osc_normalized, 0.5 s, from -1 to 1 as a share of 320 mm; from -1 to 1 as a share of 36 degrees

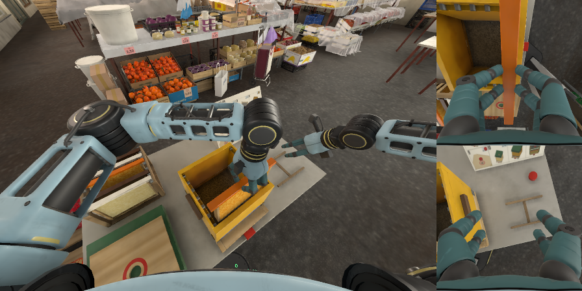R 491 -312 1078, 48 18 -86, 34 -94 0, 84, tips 19 -50 131, 19 50 131, -19 50 131, -19 -50 131. L 327 -82 1124, -1 -1 -100, -81 -59 2, 14, tips 19 15 129, 19 -15 130, -19 -15 130, -19 15 130. Base. Head 0 50. Camera 131 -3 1519, 64 0 -77, 0 -100 0

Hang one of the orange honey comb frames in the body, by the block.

[0.000, 0.000, 0.000, 0.000, 0.000, 0.000, -0.51, 0.000, 0.000, 0.000, 0.000, 0.000, 0.000, 0.000, 0.000, 0.000, 0.000, 0.000, 0.000, 0.000, -0.002, -0.282, -0.047, 0.070, 0.005, 1.00, 0.000, 0.000, 0.000, 0.000, 0.000, 0.000, 0.000, 0.000, 0.000, 0.000, 0.000, 0.000, 0.000, 0.000, 0.000, 0.000, 0.000]
